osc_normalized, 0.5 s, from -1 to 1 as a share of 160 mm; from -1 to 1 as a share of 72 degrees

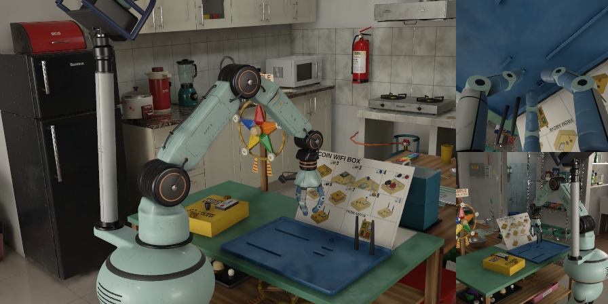R 513 -118 144, -1 1 -100, 96 28 -1, 29, tips 0 -23 147, 20 11 146, -19 11 147. Base. Camera -834 -1096 804, 68 69 -26, 70 -71 -5

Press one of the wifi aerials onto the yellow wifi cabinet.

[0.289, -0.740, 0.061, 0.005, -0.004, 0.358, 0.58, 0.000, 0.000, 0.000, 0.000, 0.000, 0.000, 0.000, 0.000, 0.000, 0.000, 0.000, 0.000]
